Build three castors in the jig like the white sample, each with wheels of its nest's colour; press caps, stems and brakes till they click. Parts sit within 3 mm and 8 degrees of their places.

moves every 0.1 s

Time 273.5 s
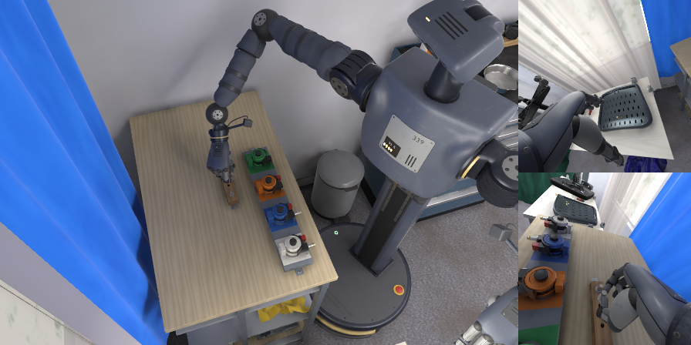C555 R476777440520598492481496402000t517535606i519556608m507544565r491540558l479540553e505681515 L598696294500600500576500565096t515512623i521394624m504394625r487393622l472396602e692677310

R523489498500496518500m500501498l500501499
R524492499499496518500r499501499l500501499
R527495500499495517500
R528495500500495518500
R529496500500495518500t501505498m500500499r500502499l500501499
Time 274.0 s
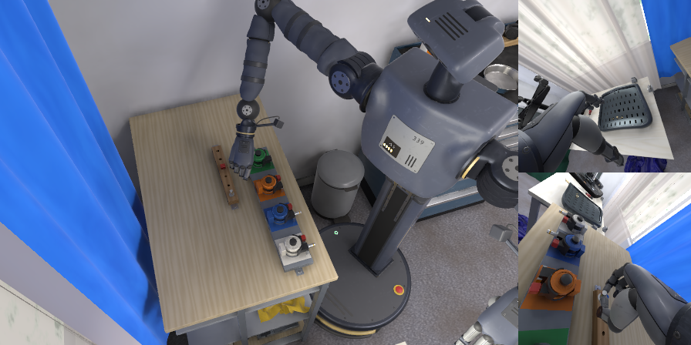C555 R489773439487599493491491401000t517535606i519556608m507545563r490541557l478541551e509668517 L598696294500600500576500565096t515512623i521394624m504394625r487393622l472396602e692677310

R530497500499495517500e510500508
R530499499499495517500e504503503
R530500500500495518500
R529501501500495518500
R528502502499495518500
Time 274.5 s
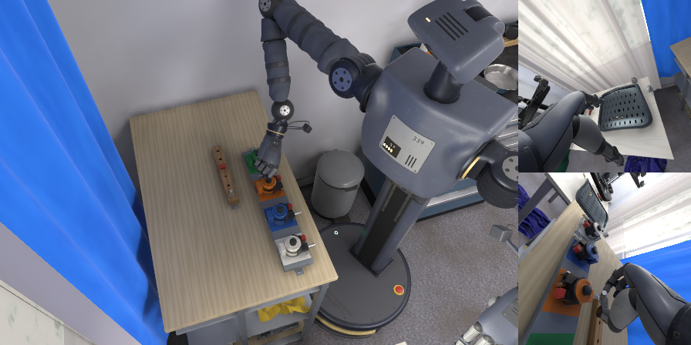C555 R502772439459591490502490401000t518535606i519556608m507545562r490543556l478542550e511670519 L598696294500600500576500565096t515512623i521394624m504394625r487393622l472396602e692677310

R529503502499495518500
R530504502499495518500
R530505503500496518500
R528505503500496518500
R525506502500495518500
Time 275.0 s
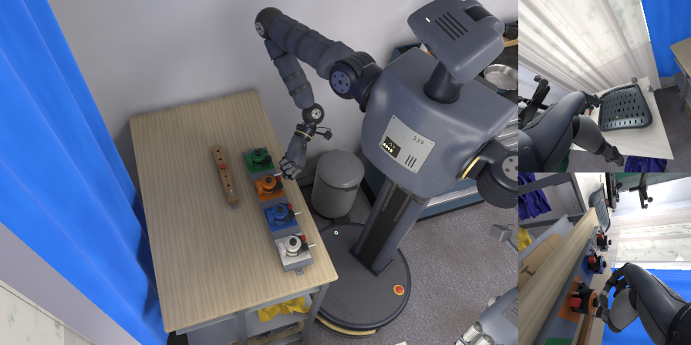C555 R518773440431570483515492402000t518535606i519556608m507545562r490543556l478542550e509687518 L598696294500600500576500565096t515512623i521394624m504394625r487393622l472396602e692677310

R522509502500495518500
R519512502499495517500
R515516501499496517500
R510521500500496517500
R506522499500496514500
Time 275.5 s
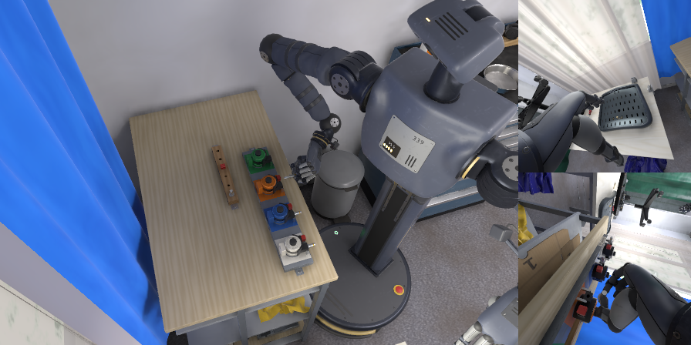C555 R527780440413544476525498403000t518535606i519556608m507545562r490543556l478542550e512709516 L598696294500600500576500565096t515512623i521394624m504394625r487393622l472396602e692677310

R503517499500497510500
R501510499500499506500
hold
R499501500
Rt500505498i501493495
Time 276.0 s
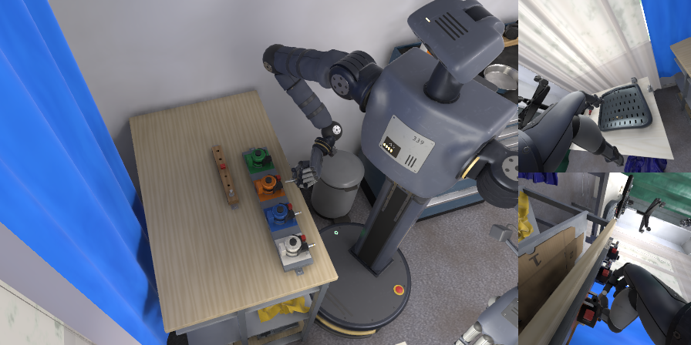C555 R527784439410535474528500404000t518535606i519556608m507545562r490543556l478542550e515715514 L598696294500600500576500565096t515512623i521394624m504394625r487393622l472396602e692677310

hold
R500500500
hold
hold
R499504499500499499500
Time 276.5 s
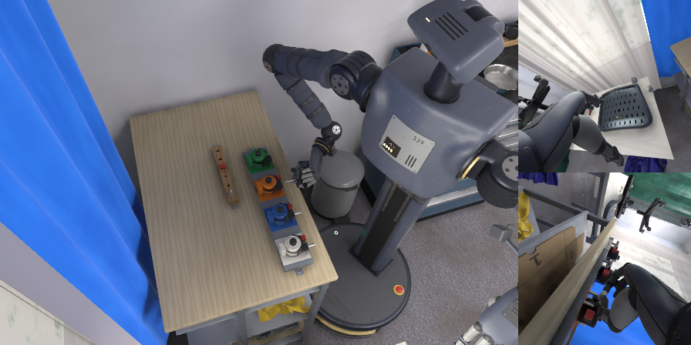C555 R527785439410535474528500404000t517535606i519556608m507545562r490543556l478542550e514715514 L598696294500600500576500565096t515512623i521394624m504394625r487393622l472396602e692677310

R498507498501499498500
R496506498
R496503498500500499500
R497501499
hold
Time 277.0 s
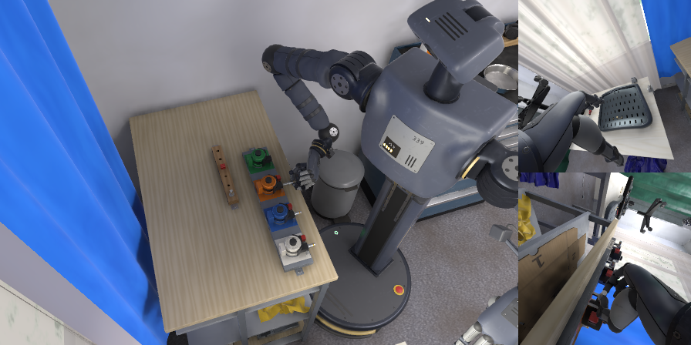C555 R525787439411537473529500404000t517535606i519556608m507545562r490543556l478542550e514715514 L598696294500600500576500565096t515512623i521394624m504394625r487393622l472396602e692677310

hold
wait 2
R498500500
R496500499
R494500498
R492500497
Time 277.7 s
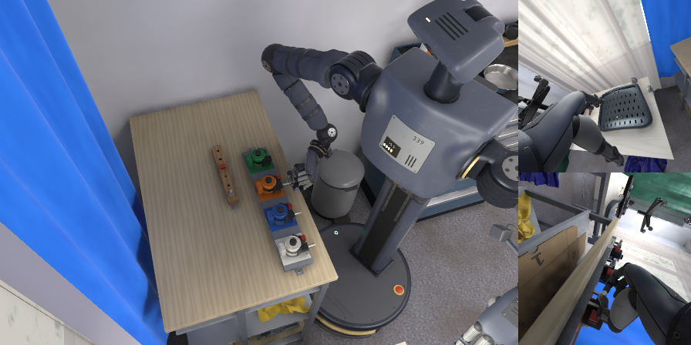C555 R523787438411537473529500404000t517535606i519556608m507545562r490543556l478542550e513714514 L598696294500600500576500565096t515512623i521394624m504394625r487393622l472396602e692677310

R490500497
R489499497
R492499498
R496500499
hold
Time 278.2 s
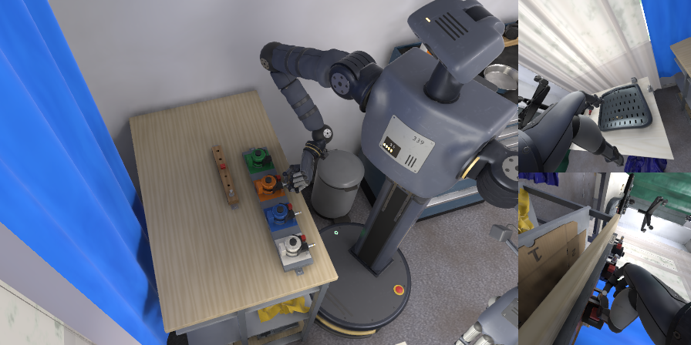C555 R520787437411537473529500404000t517535606i519556608m507545562r490543556l478542550e512713514 L599696294500600500576500565096t515512623i521394624m504394625r487393622l472396602e692677310

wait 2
Rt500504499i501495497
Rt500501500i500498499
Rt500499500i500501500
Rt500498500i500502500
Rt500496500i499504500
Rt500495501i499504500
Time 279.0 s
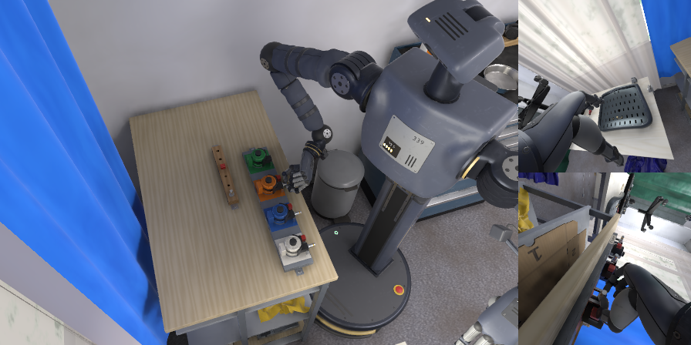C555 R520787437411537473529500404004t517533606i518558608m507545562r490543556l478542550e512713513 L598696294500600500576500565096t515512623i521394624m504394625r487393622l472396602e692677310

Rt500496500i499506500m500499505r500498504l500498504
Rt500498500m500499506r500499504l500499503
Rm500501507r500498507l501498506
Rm500500506l500499502
R502500500i500501500m500500505r500500504l500500502
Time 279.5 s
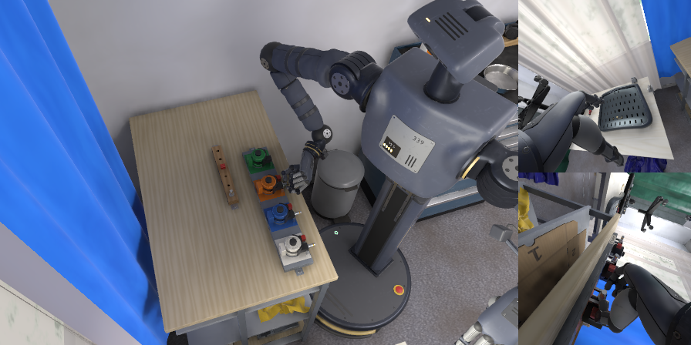C555 R520787437411537473529500404010t517529606i518564608m507544570r490541563l478540556e512712513 L598696294500600500576500565096t515512623i521394624m504394625r487393622l472396602e692677310

R511500503m500499504r500500502l500500502
R520499507500499501500r500500502
R521499508499495502500e502504499
R517500508498491504500r500500502l500500502
R511500506498491504500
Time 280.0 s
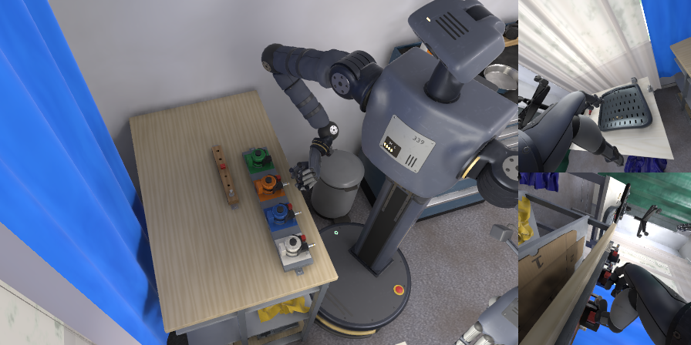C555 R528786440412534467535500406010t517529606i518565608m507543574r490541565l478540558e513714513 L599696294500600500576500565096t515512623i521394624m504394625r487393622l472396602e692677310

R508500505499493503500l501500501
R505500503
R502500501500498500500
hold
hold
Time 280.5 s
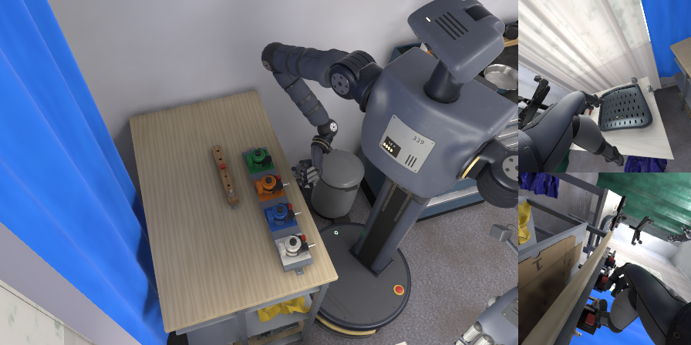C555 R530786441414532460542500409010t517529606i518565608m507543574r490541566l479540559e513713514 L599696294500600500576500565096t515512623i521394624m504394625r487393622l472396602e692677310

Rt501501501
Rt513506503i499508503m499500506r500499501
Rt535523500i499532510m498510531r499500517l500499506
Rt545540489i501563500m497553551r496527548l496506529
Rt535553475i508564488m498597529r493579546l488539544
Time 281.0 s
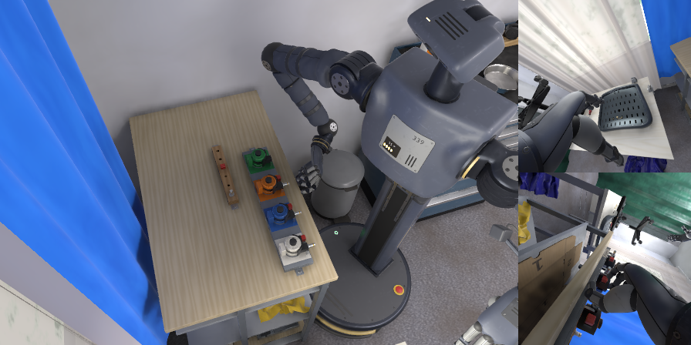C555 R530786441414532460542500409013t551548608i516598618m505554608r489541588l481539569e513713514 L598696294500600500576500565096t515512623i521394624m504394625r487393622l472396602e692677310

Rt508554467i509544480m500598495r493598515l479576524
Rt492539474i508518487r496577484l483574497
Rt489520486i504504496m501513491r500524488l493538489
Rt494503500i498489510m500492506r500503497l498510492
Rt497485510i491461526m499456520r501474514l500494505
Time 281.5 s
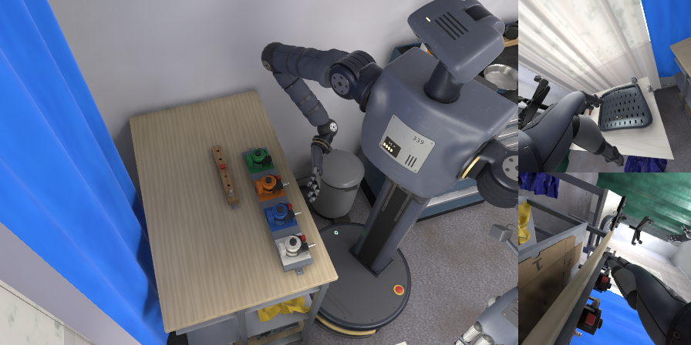C555 R530786441414532460542500409024t559603574i526639602m504645610r483636606l458615592e513713514 L598696294500600500576500565096t515512623i521394624m504394625r487393622l472396602e692677310

Rt490471514i490430527m500414501r504433509l507462512
Rt478459509i495422514m502409465r507409475l517430494
Rt468455498i499448502m502442454r506432450l517434467
Rt476468494r503471454l507462460
Rt486485494i500495499r501496479l504491472
